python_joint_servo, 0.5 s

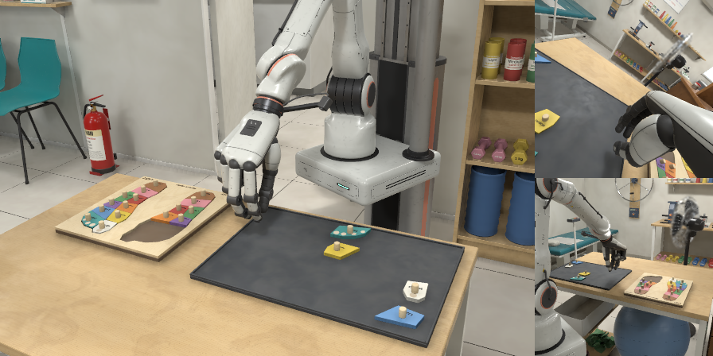R joints -26 5 118 -17 22 10, 575 257 79, 2 1 -100, 94 33 2, 16, tips 21 48 177, 34 85 178, 9 85 178, -14 57 93, -30 56 84. Torso joints 348. Camera 1140 1083 588, -53 -74 -40, -80 60 -4
arm.servo_j([-0.449, 0.082, 2.062, -0.289, 0.390, 0.172])
arm.gripper.move(0.016)
arm.move_thumb(0.021, 0.048, 0.177)
arm.move_index(0.034, 0.085, 0.178)
arm.move_middle(0.009, 0.085, 0.178)
arm.move_ring(-0.014, 0.057, 0.093)
arm.move_little(-0.030, 0.056, 0.084)
torso.move(0.348)

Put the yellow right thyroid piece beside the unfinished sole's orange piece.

arm.servo_j([-0.726, 0.106, 2.034, -0.706, 0.517, 0.728])
arm.gripper.move(0.015)
arm.move_thumb(0.021, 0.048, 0.176)
arm.move_middle(0.009, 0.085, 0.177)
arm.move_ring(-0.014, 0.058, 0.093)
